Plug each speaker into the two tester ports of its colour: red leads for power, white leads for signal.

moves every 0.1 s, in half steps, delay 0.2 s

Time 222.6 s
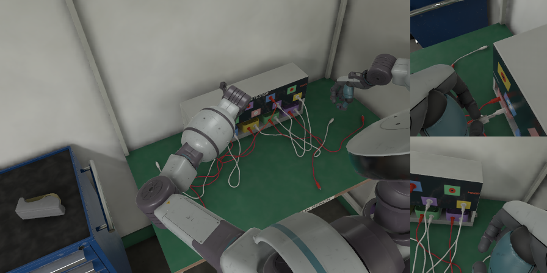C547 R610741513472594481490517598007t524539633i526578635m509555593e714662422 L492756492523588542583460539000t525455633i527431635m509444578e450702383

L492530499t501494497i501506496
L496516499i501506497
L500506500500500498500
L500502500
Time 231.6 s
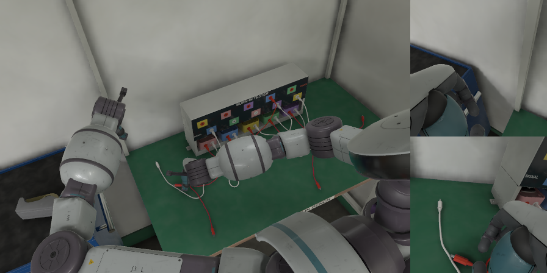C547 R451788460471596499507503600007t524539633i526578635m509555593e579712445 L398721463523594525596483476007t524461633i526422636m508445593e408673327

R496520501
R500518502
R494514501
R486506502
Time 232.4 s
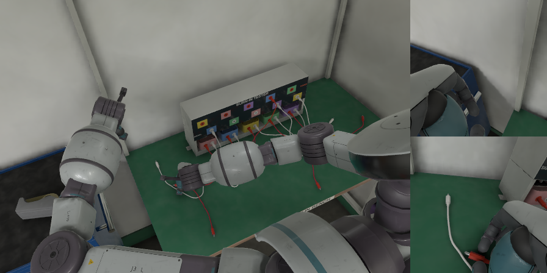C547 R445794460471596499508504600007t524539633i526578635m509555593e572714440 L398721463523594525596483476007t524461633i526422636m508445593e408673327

hold
hold
hold
hold
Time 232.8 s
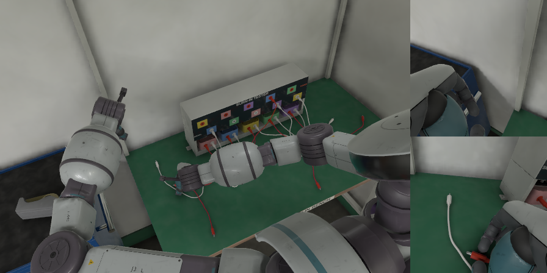C547 R445795460471596499508503600007t525539633i527577635m509555593e571715439 L398721463523594525596483476007t524461633i526422636m508445593e408673327

Rt499502500i500497500
R504504501t499504500i500496500
Ri500496500
R502502502t499504500i500496500
Rt500503500i501496500
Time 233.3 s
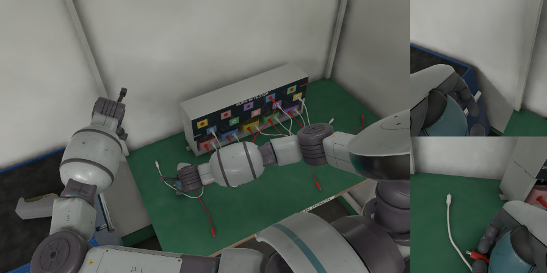C547 R445795460471596499508503600003t525541633i527574635m509555593e571715439 L398721463523594525596483476007t524461633i526422636m508445593e408673327

Rt500503500i500496500
Rt500498500i500500501
Rt501505497i501494497m500500498
Rt501512494i502489494m500499496
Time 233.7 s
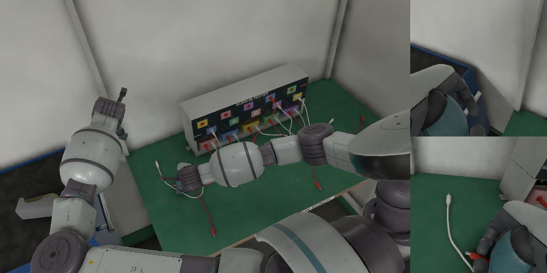C547 R445795460471596499508503600000t524544633i527571635m509555593e571715440 L398721463523594525596483476007t524461633i526422636m508445593e408673327

Rt502517492i503485491
Rm500500496
Rt502512495i502489494m500500496
Rt501507497i499492496m500500496
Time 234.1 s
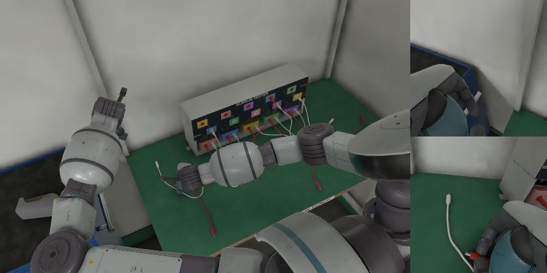C547 R445795461471596499508503600000t524546632i529569634m509554589e571715440 L398721463523594525596483476007t524461633i526422636m508445593e408673327

Rt501506497i499494497m500500496
Rm500500496
Rm500500496
hold
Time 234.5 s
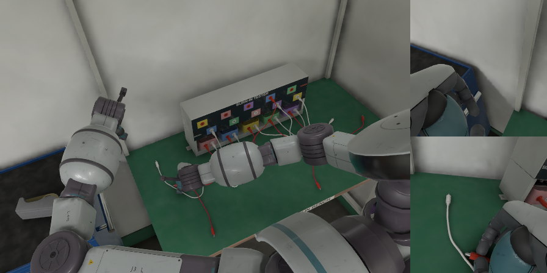C547 R445795461471596499508503600000t524546632i528569635m509554584e571715440 L398721463523594525596483476007t524461633i526422636m508445593e408673327

R500500500m500501497
R500498500
R502490500500502500500
R504480503
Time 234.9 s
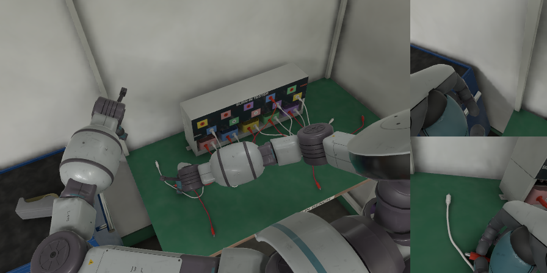C547 R445795461471596499508503600000t524546632i528569635m509555579e571715440 L398721463523594525596483476007t524461633i526422636m508445593e408673327

R509466507498506502500e508484515
R518452515496512501500e515478522
R529434524494520501500t502507497i501493497m500501500e519476525
R539422528490528501500t502509496i501491496e523476525
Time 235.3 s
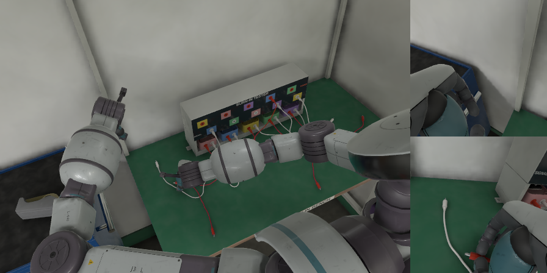C547 R447789462470596499512504599000t524545632i528569635m509555579e573713441 L398721463523594525596483476007t524461633i526422636m508445593e408673327

R546408535488536502500t502510495i501490494e525474526
R547402537483542504500t502512494i501488493e523474523
R551406538483546506500t503514493i503487492e521478521
R551410539483550508500t503515492i503486491e520484517
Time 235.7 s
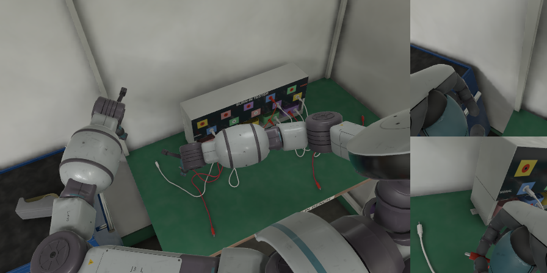C547 R455772468468595499533512594000t524546632i527569635m509556579e578708447 L398721463523594525596483476007t524461633i526422636m508445593e408673327

R553418542483554508500e520490513
R555426542484556510500t503517492i498485492e521494511
R557446542486554512500e525502508
R559468543486552512500e530510504
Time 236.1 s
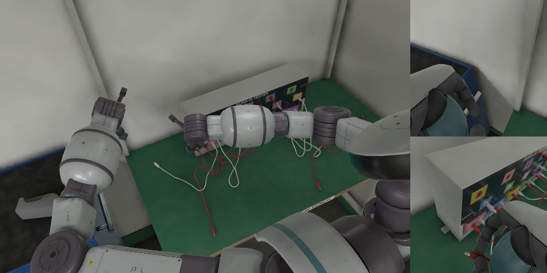C547 R466754476461592501563526573000t524546632i530569635m509556579e583705450 L398721463523594525596483476007t524461633i526422636m508445593e408673327

R551486539490544511500
R544500534493534509500
R531508525495522505500
R520512517497512504500t503512493i502488492m500500499
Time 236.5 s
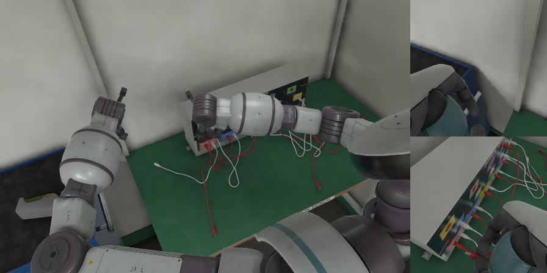C547 R477747485454589508581537546000t524546633i528569636m509556579e589706452 L398721463523594525596483476007t524461633i526422636m508445593e408673327

R511512508500506502500t502508496i501491495
Rt502507497i501493496
hold
hold
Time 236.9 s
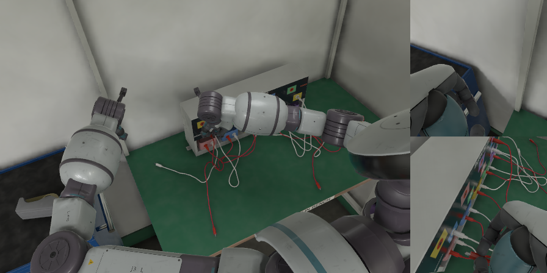C547 R481750488452587510583541538000t524546633i527569636m509556578e593709451 L398721463523594525596483476007t524461633i526422636m508445593e408673327

hold
hold
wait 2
R492500513498502498500
R484500524498506498500
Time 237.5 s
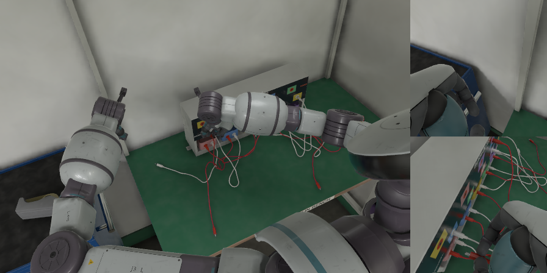C547 R481749488453587511583540538000t524546633i527569636m509556578e593709451 L398721463523594525596483476007t524461633i526422636m508445593e408673327

R479500535496508497500
R479502537496508497500e465480501
R483502534e475480503
R488500525t502509496i502491495m500500501
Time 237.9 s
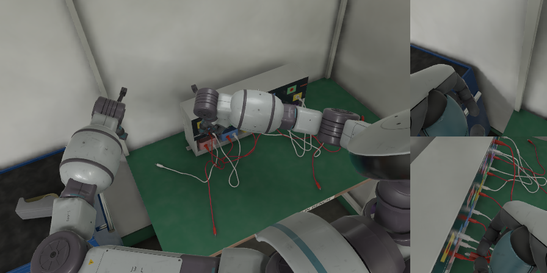C547 R478749492454588511585540535000t524546633i527569636m509556578e588708451 L398721463523594525596483476007t524461633i526422636m508445593e408673327

R494498515500500502500t502511495i502489494
R497498510t502507497i502492496
R497500508
Rt503509496i502491495
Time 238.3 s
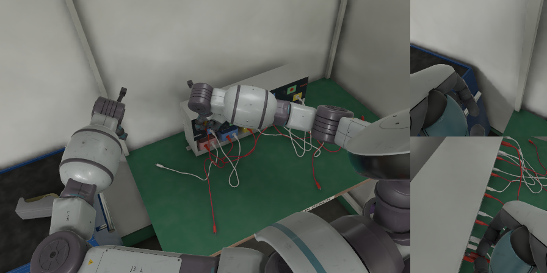C547 R475750498455589510586540532000t524546633i527569636m509556579e584704451 L398721463523594525596483476007t524461633i526422636m508445593e408673327

R497500506t503510495i502489494
Rt503512494i502487492
Rt503513493i502486491
Rt503515492i502484490
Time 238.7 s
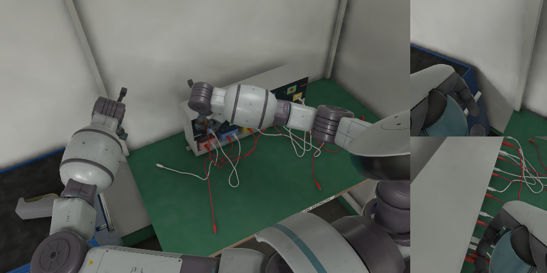C547 R475750498454588510586540532000t524546633i528569636m509556579e584704451 L398721463523594525596483476007t524461633i526422636m508445593e408673327

R497500504t504516492i503484490
hold
R497500506
hold
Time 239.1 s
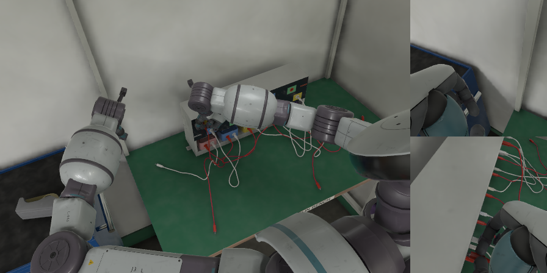C547 R475750499454588511586540532000t524546633i529569636m509556579e584704451 L398721463523594525596483476007t524461633i526422636m508445593e408673327

R497500506
R497500508
R495500509
R494500513
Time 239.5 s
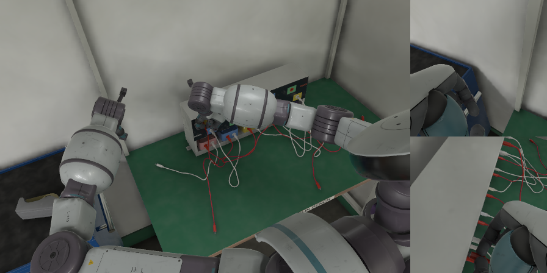C547 R475750499454588511586540532000t524546633i527569636m509556579e583704451 L398721463523594525596483476007t524461633i526422636m508445593e408673327

R494500515
R494500517
R492500515
R494500513
